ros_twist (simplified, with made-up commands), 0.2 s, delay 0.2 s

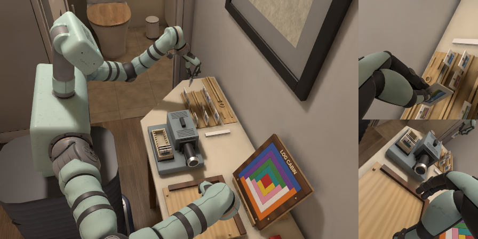R 442 -350 172, 0 0 -100, 18 98 0, 68, tips 13 -1 104, 18 80 105, 4 79 105. L 590 263 197, -1 -3 -100, -89 45 -1, 0, tips 12 -32 105, 18 -42 106, 4 -45 105. Base. Camera 206 -782 1013, 22 67 -71, 96 -26 5

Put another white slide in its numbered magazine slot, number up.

right_twist: {linear: {x: 0.000, y: 0.000, z: 0.000}, angular: {x: 0.00, y: 0.00, z: 0.00}}
right_gripper: {position: 0.069}
right_thumb: {thumb_x: 0.000, thumb_y: 0.000, thumb_z: 0.000}
right_index: {index_x: 0.000, index_y: 0.000, index_z: 0.000}
right_middle: {middle_x: 0.000, middle_y: 0.000, middle_z: 0.000}
left_twist: {linear: {x: -0.136, y: -0.194, z: 0.004}, angular: {x: -0.05, y: 0.03, z: -0.60}}
left_gripper: {position: 0.001}
left_thumb: {thumb_x: 0.000, thumb_y: 0.000, thumb_z: 0.000}
left_index: {index_x: 0.000, index_y: 0.000, index_z: 0.000}
left_middle: {middle_x: 0.000, middle_y: 0.000, middle_z: 0.000}
cmd_vel: {linear: {x: 0.000, y: 0.000}, angular: {z: 0.00}}
